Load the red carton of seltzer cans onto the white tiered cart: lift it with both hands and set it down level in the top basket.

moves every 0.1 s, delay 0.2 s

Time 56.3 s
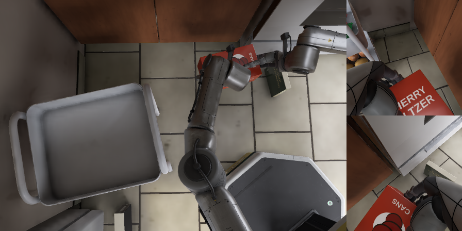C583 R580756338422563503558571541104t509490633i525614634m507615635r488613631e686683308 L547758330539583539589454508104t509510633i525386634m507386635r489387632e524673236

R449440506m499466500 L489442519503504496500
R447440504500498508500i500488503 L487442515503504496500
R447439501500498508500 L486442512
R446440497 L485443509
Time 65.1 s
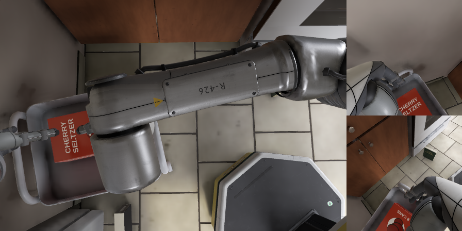C583 R473643268430570511568562539104t509490633i525613635m507612636r488613631e571593276 L432646261538584538590457505104t509510633i525391636m507387635r489387631e467615164

hold
hold
hold
hold
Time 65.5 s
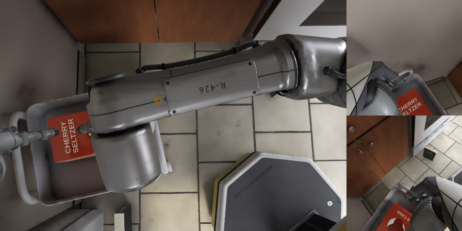C583 R473643269430570511568562539104t509490633i525613635m507612636r488613631e571593276 L432646261538584538590457505104t509510633i525391636m507387635r489387631e467615164

hold
hold
hold
hold
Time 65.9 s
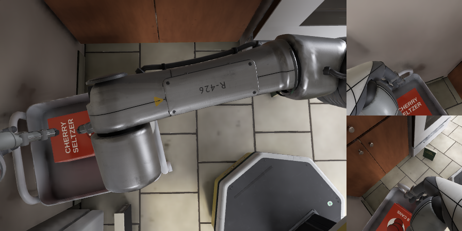C583 R473643269430570511568562539104t509490633i525613635m507612636r488613631e571593276 L432646261538584538590457505104t509510633i525391636m507387635r489387631e467615164

hold
hold
hold
hold
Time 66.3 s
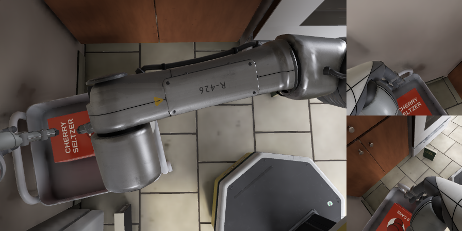C583 R473643269430570511568562539104t509490633i525613635m507612636r488613631e571593276 L432646261538584538590457505104t509510633i525391636m507387635r489387631e467615164

hold
hold
hold
hold
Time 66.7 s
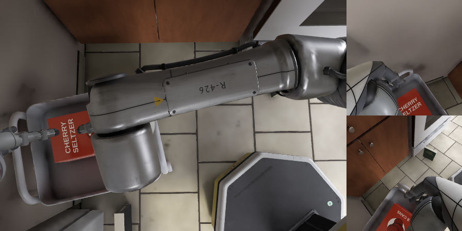C583 R473643269430570511568562539104t509490633i525613635m507612636r488613631e571593276 L432646261538584538590457505104t509510633i525391636m507387635r489387631e467615164

done
